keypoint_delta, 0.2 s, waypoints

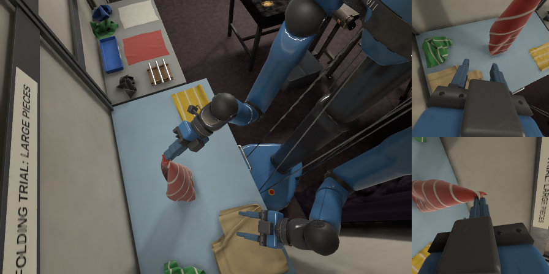R -133 563 193, -74 52 -42, -53 -84 -11, 3. L 93 689 -2, -75 64 13, 17 0 99, 51. Base. Camera 1826, -4 91 41, 100 4 0

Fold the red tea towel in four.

R506497503493488496500494496 L500500500 B500500500
